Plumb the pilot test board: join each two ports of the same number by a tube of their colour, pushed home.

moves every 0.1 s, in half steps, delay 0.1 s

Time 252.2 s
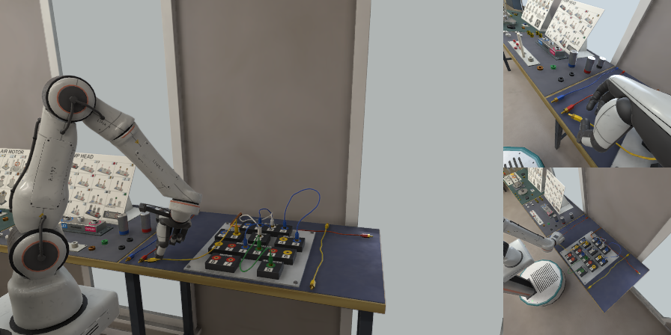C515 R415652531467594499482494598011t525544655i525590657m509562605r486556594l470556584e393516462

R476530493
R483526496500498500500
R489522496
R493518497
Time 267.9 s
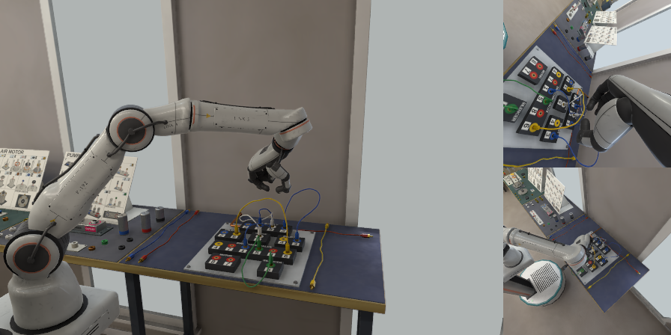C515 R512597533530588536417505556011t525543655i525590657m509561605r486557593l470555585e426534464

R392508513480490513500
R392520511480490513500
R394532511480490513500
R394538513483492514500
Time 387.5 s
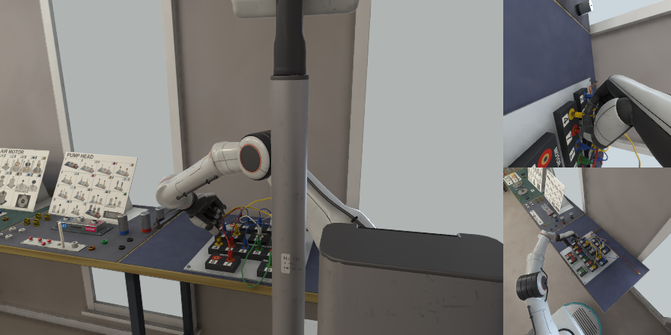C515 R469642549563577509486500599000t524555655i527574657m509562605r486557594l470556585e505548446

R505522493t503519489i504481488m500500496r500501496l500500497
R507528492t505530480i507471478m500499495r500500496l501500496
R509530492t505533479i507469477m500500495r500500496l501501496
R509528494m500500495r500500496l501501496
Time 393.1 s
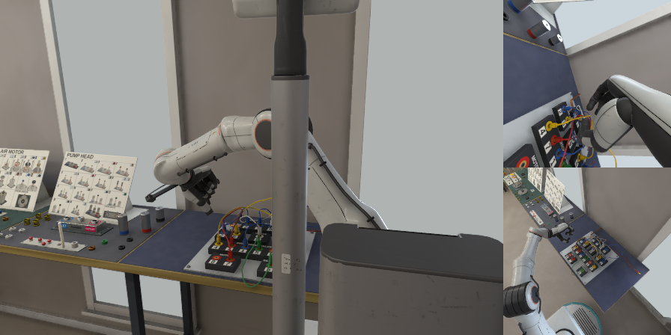C515 R461617547550583525481482597011t524544655i524590657m509562605r486557594l470555585e513534435

R503492497502500502500
R505456495510496510500
R509418494519490521500
R521402493524488526500
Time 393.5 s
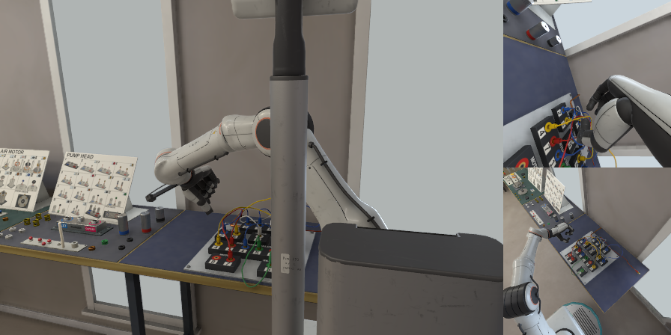C515 R461614548548583528480479596011t524544655i524590657m509562605r486557594l470555585e515531433

R534410495524488528500
R551420499524488528500
R571430505522490528500
R590444508520492526500
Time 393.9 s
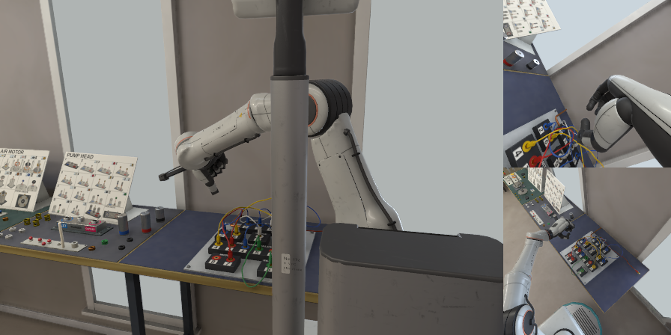C515 R467594548528583547478457588011t524544655i524590657m509562605r486557594l470555585e531519421

R602460509517494523500
R607478512512496520500
R607488514510498518500
R610498516507500515500
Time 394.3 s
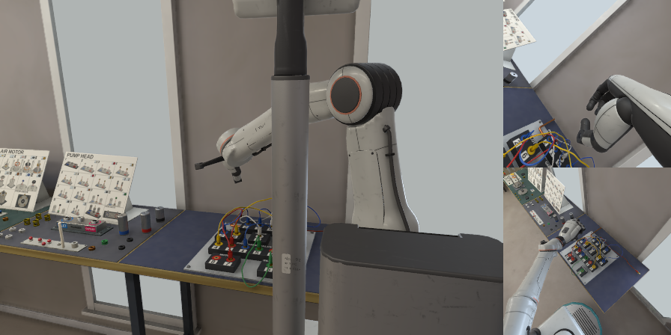C515 R487585551510580559482443580011t524544655i524590657m509562605r486557594l470555585e548513409

R609504514505502513500
R607510514502504512500
R608514516502504512500
R608518516501504512500
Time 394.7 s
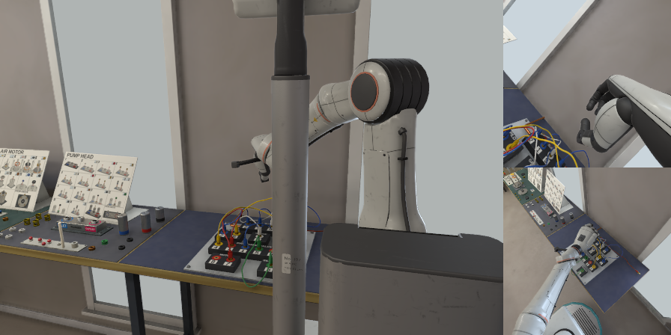C515 R509586554502578562489438578011t524544655i524590657m509562605r486557594l470555585e554512403

R606522516498506511500
R606526516496506509500
R604530517496506509500
R603532515494506511500
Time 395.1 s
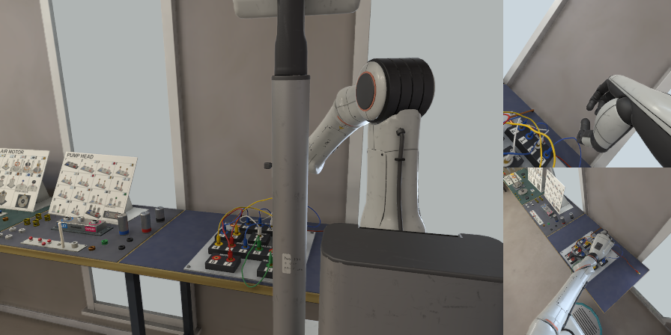C515 R531591558497579561497439579011t524544655i524590657m509562605r486557594l470555585e556512403

R601534515492508512500
R599536516490508510500
R597538516490508510500
R597542514490508510500
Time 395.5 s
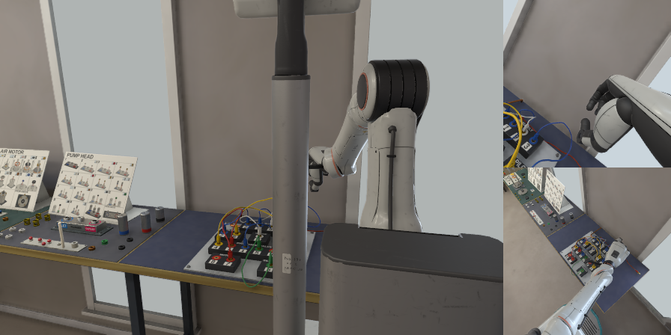C515 R553599561492582556505444583011t524544655i524590657m509562605r486557594l470555585e557513409

R599546514488508511500
R595548513486508511500
R593550513486508511500
R588552512484508512500
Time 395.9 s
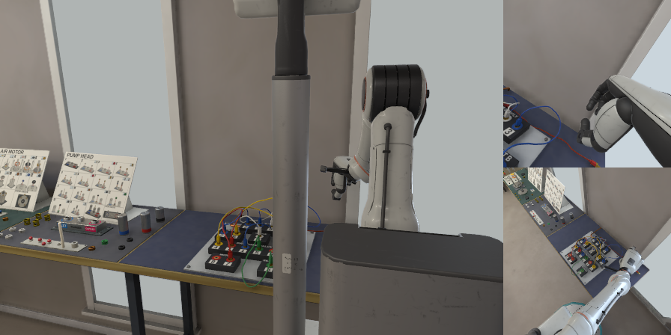C515 R574610564487587548514453587011t524544655i524590657m509562605r486557594l470555585e562515419

R590556511482508512500
R586558512482508512500
R584562511480506510500
R580566510478506511500
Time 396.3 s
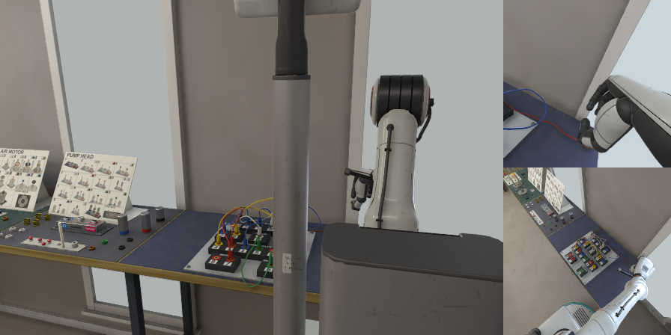C515 R592623566481591537522467592011t524544655i524590657m509562605r486557594l470555585e571520431

R576570510478506511500
R567570508480504510500
R559568506481502508500
R542558503485502505500
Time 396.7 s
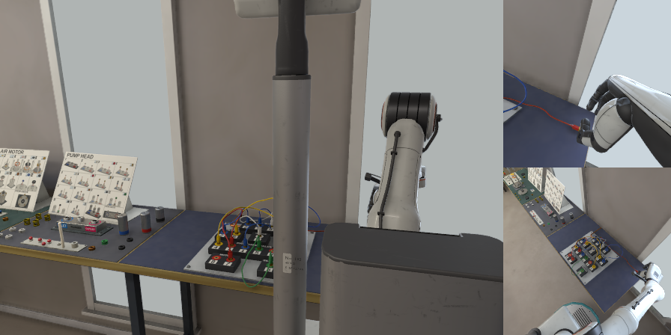C515 R608639568473594522527486595011t524544655i524590657m509562605r486557594l470555585e581530444

R527546502490502502500
R513522501496502501500
R502504500
hold
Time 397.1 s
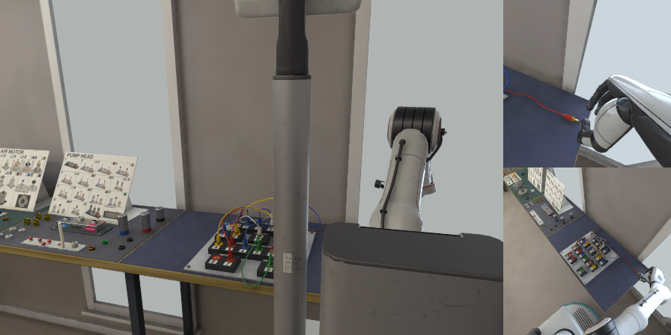C515 R615650568469594514528495596011t524544655i524590657m509562605r486557594l470555585e587537451

hold
R500498498
hold
R498500498
R486504501
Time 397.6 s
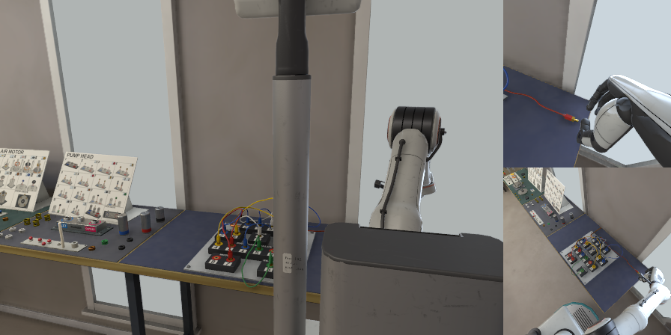C515 R615649568470594514528495596011t524544655i524590657m509562605r486557594l470555585e587537450

R470510504
R456516505500500498500
R454522506
R464526504
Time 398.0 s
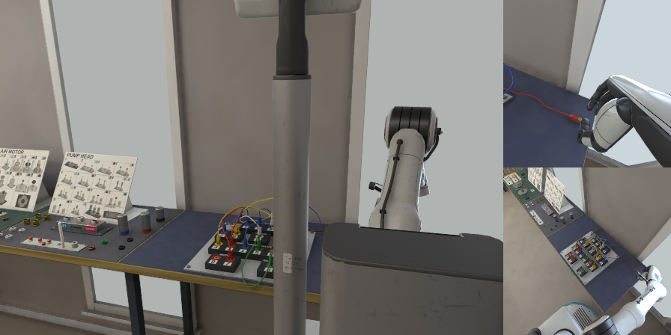C515 R609652569470594514528495596011t524544655i524590657m509562605r486557594l470555585e585536451

R478530501
R489526498
R498520498
R500510498
